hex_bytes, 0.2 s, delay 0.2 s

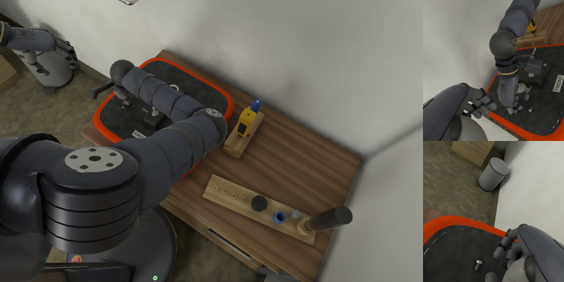R -267 795 524, 11 99 -13, -63 17 75, 11, tips 17 29 107, 18 65 108, 7 44 74, -10 41 66, -22 39 59. L -403 602 505, 10 99 4, -92 10 -37, 61, tips 15 -9 125, 21 -85 126, 4 -85 125, -12 -86 122, -27 -88 109. Base. Camera 902, 5 90 43, 100 -6 0

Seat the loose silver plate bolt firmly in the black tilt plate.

8188257FF7E87B4627E368008008008008008008008008008008008008008008008008008008008008005CD800800800800800800800800800800800800800800800800800800
